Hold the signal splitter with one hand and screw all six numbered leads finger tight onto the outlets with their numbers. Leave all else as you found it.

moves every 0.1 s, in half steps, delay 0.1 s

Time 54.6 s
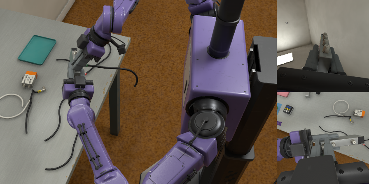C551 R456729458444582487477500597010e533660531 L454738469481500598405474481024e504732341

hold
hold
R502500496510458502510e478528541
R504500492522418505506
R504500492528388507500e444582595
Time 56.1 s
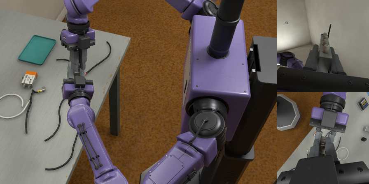C551 R459730457498595468426477437016e510690543 L453738469481500598405474481024e504732341

R504502506532378509500
R504502506532378509500
R502502508530386507500
R502500504522420505500e488506454
R500500502
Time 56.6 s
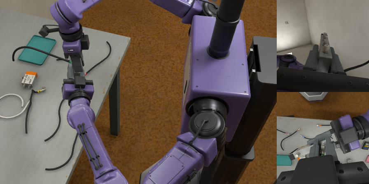C551 R459730458510599495506495400016e504692528 L454738469481500598405474481024e504732341

R500500502504488502500
hold
hold
hold
hold
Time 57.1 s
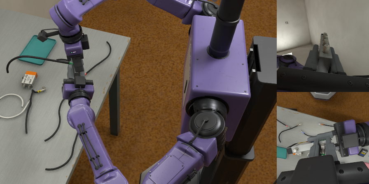C551 R459730459509600499516498401016e503693525 L454738469481500598405474481024e504732341

hold
R500500502
hold
hold
hold
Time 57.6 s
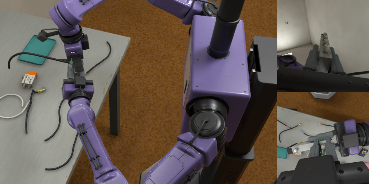C551 R459730459509600499516498401016e503693525 L454738469481500598405474481024e504732341

hold
R502498498490540496483
R502496496478582495500
R500496496470612493500e519492565
R500496496468620493500
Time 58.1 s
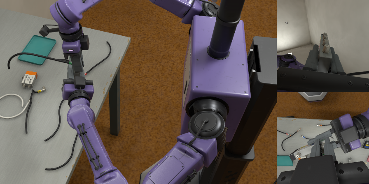C551 R459730458509599489487491401012e504693528 L453738469481500598405474481024e504732341

R498496494468622491500e529492573
R496494492468622491500
R496494492468622491500
R494494494468622491500e544472554
R494494498468622491500
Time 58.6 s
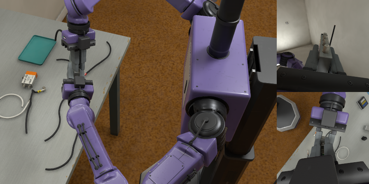C551 R458730457492593464414475455012e511690543 L453738469481500598405474482024e504731341

R494494500468620491500e547454528
R494494500468620493500
R494494502468620493500e550430490
R494496502468622491500
R494496504468622491500e552416444
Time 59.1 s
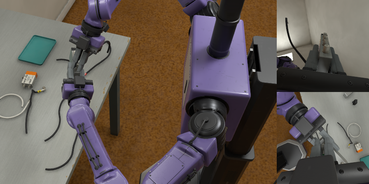C551 R457729457461585464414480547011e521678548 L453738469481500598405474482024e504732341

R494496506468622491500
R496498508470616493500
R498496506478582495500e537448430
hold
hold
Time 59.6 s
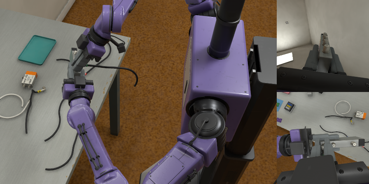C551 R456729458445582486474499597010e533661533 L454738469481500598405474481024e504732341

hold
hold
hold
hold
R502496498
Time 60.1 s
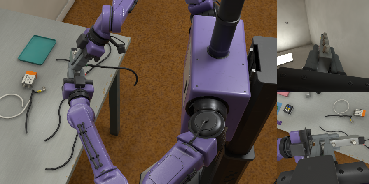C551 R456729458445582486477500597010e533661532 L454738469481500598405474481024e504731341

R502496500
R502496500
hold
hold
R504496496510460504510
R506496494522418505506e463554574
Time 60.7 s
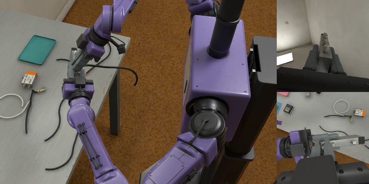C551 R456729458445582486476500597010e533661532 L454738469481500598405474481024e504731341

R506500496528388507500
R502502500530380507500
R504504498530378509500e445590561
R506502496532378509500
R508502496532378509500
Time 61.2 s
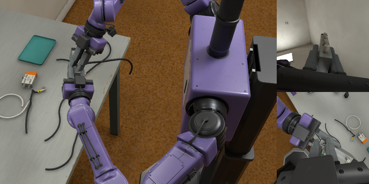C551 R457729457460585466417482554016e523675547 L453738469481501598405474481024e504732341

R508502498530378509500e450564494
R508504500530378507500e449556476
R508504502530378507500e450546460
R508502502532376507500e456532446
R508502502530376509500e459522436
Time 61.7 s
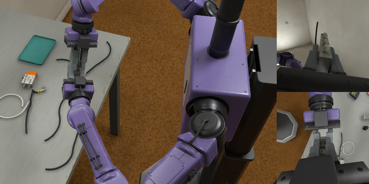C551 R458729457490592463411475462017e512689545 L454738469481500598405474481024e504732341

R506502504530378509500e465514431
R504502506530378509500
R504502508532378509500
R502502508530384509500e481506433
R502500504522420505500e488508454
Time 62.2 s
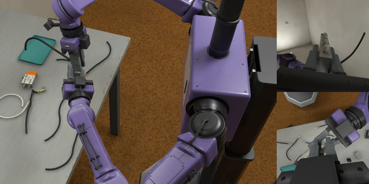C551 R460730458509599486481488403016e505692531 L454738469481500598405474481024e504732341

R500500502512460503500
hold
hold
hold
hold
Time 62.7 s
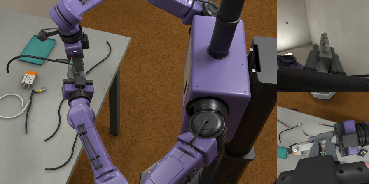C551 R460730459509600499517498401016e503693525 L454738469481500598405474481024e504732341

hold
R500500500
R500502502
hold
hold
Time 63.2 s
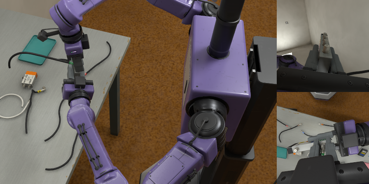C551 R459730459509600499516498401016e503693525 L454738469481500598405474481024e504732341

hold
R500500500
R500500500500500500483
R500500500492528498500
R500500496482570495500
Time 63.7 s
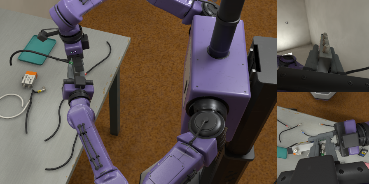C551 R459730459509600499516498401011e503693526 L454738469481500598405474481024e504732341

R500498494474604493500
R498498494470618491500e521494567
R498496494468620491500
R496496494468622493500
R496496494470622493500e539482566
